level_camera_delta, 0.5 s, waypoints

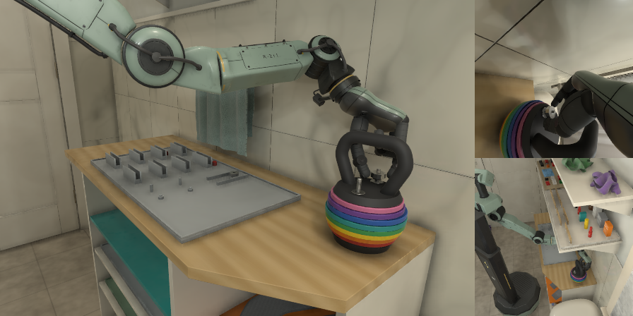R 283 205 607, -6 89 -44, 99 0 -14, 16, tips 20 32 149, 21 81 150, 8 52 84, -13 48 75. Base. Camera 345, 0 29 96, 100 -1 0

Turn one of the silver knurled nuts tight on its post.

R488504488497494500501t500500500i500500500m499500505r500500505 B500500501
